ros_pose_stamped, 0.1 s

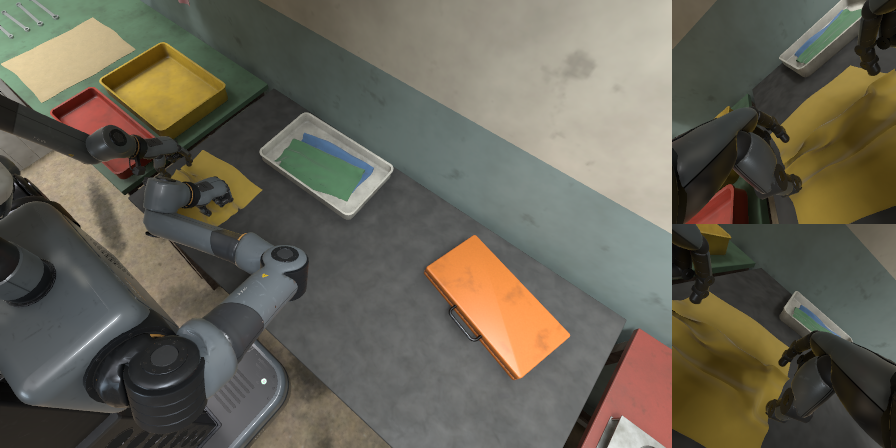R 395 197 57, 2 0 -100, 100 1 2, 35, tips 17 11 124, 27 81 125, 6 44 75, -13 40 66. L 395 388 52, 1 0 -100, -100 -1 -1, 34, tips 17 -12 124, 27 -81 125, 6 -44 75, -13 -40 67. Base. Camera 194 -430 977, 36 32 -88, 67 -74 0
right_pose: {position: {x: 0.3953, y: 0.1968, z: 0.0573}, orientation: {x: 0.702, y: 0.712, z: 0.008, w: 0.008}}
right_gripper: {position: 0.0349}
right_thumb: {thumb_x: 0.0167, thumb_y: 0.0110, thumb_z: 0.1235}
right_index: {index_x: 0.0266, index_y: 0.0810, index_z: 0.1253}
right_middle: {middle_x: 0.0056, middle_y: 0.0437, middle_z: 0.0749}
right_ring: {ring_x: -0.0131, ring_y: 0.0404, ring_z: 0.0665}
left_pose: {position: {x: 0.3952, y: 0.3883, z: 0.0521}, orientation: {x: -0.710, y: 0.704, z: -0.005, w: 0.005}}
left_gripper: {position: 0.0336}
left_thumb: {thumb_x: 0.0167, thumb_y: -0.0121, thumb_z: 0.1235}
left_index: {index_x: 0.0266, index_y: -0.0807, index_z: 0.1250}
left_middle: {middle_x: 0.0056, middle_y: -0.0437, middle_z: 0.0752}
left_ring: {ring_x: -0.0131, ring_y: -0.0399, ring_z: 0.0668}
base: {forward: 0.0000, left: 0.0000, turn_left: 0.000}

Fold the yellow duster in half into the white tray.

right_pose: {position: {x: 0.3952, y: 0.1984, z: 0.0590}, orientation: {x: 0.702, y: 0.712, z: 0.008, w: 0.009}}
right_gripper: {position: 0.0346}
right_thumb: {thumb_x: 0.0166, thumb_y: 0.0114, thumb_z: 0.1236}
right_index: {index_x: 0.0267, index_y: 0.0809, index_z: 0.1251}
right_middle: {middle_x: 0.0056, middle_y: 0.0437, middle_z: 0.0748}
right_ring: {ring_x: -0.0132, ring_y: 0.0404, ring_z: 0.0666}
left_pose: {position: {x: 0.3947, y: 0.3885, z: 0.0547}, orientation: {x: -0.710, y: 0.705, z: -0.006, w: 0.004}}
left_gripper: {position: 0.0339}
left_thumb: {thumb_x: 0.0164, thumb_y: -0.0125, thumb_z: 0.1237}
left_index: {index_x: 0.0264, index_y: -0.0809, index_z: 0.1250}
left_middle: {middle_x: 0.0056, middle_y: -0.0437, middle_z: 0.0753}
left_ring: {ring_x: -0.0132, ring_y: -0.0399, ring_z: 0.0669}
